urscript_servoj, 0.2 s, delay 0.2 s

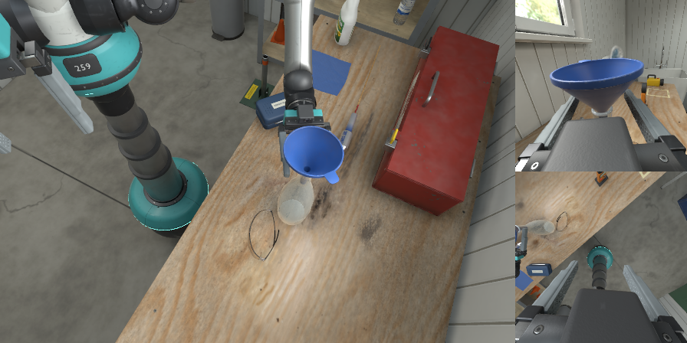R joints 145 -8 -131 37 -23 111 -143, 400 20 557, 0 0 -100, 0 -100 0, 80. L joints 21 103 -65 112 84 44 1, 427 386 291, 96 -27 -1, -27 -96 0, 80. Torso joints 360. Camera 667 184 871, -41 16 -90, 31 95 2
servoj([2.5231, -0.1430, -2.2925, 0.6458, -0.3943, 1.9378, -2.4962]) # right
rq_move(0) # right
servoj([0.3713, 1.7953, -1.1389, 1.9599, 1.4653, 0.7715, 0.0094]) # left
rq_move(0) # left
set_torso([0.360])

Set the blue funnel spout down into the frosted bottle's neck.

servoj([2.5236, -0.1427, -2.2924, 0.6468, -0.3942, 1.9375, -2.4958]) # right
servoj([0.3291, 1.9192, -1.2733, 2.0177, 1.4190, 0.9590, 0.0493]) # left
